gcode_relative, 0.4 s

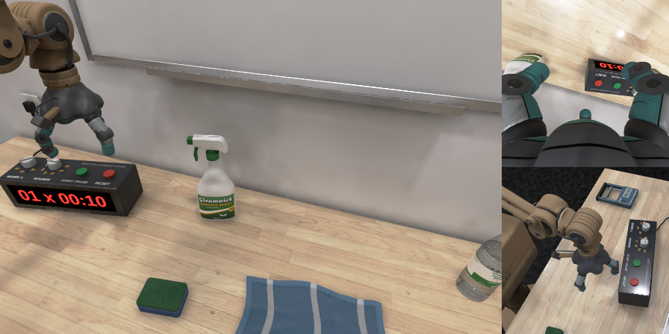R 595 1 1224, 0 -1 -100, 14 99 -1, 107, tips 0 -63 119, 55 32 120, -55 32 120. Camera 219 -499 1540, 76 27 -60, 34 -94 0

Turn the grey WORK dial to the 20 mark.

G91 G1 X16.5 Y86.5 Z-21.8 A0.1 B-0.3 C-6.3 S73.5
M100 (thumb) 0.0 14.3 0.4
M100 (index) -11.3 -7.0 0.4
M100 (middle) 11.3 -7.0 0.4
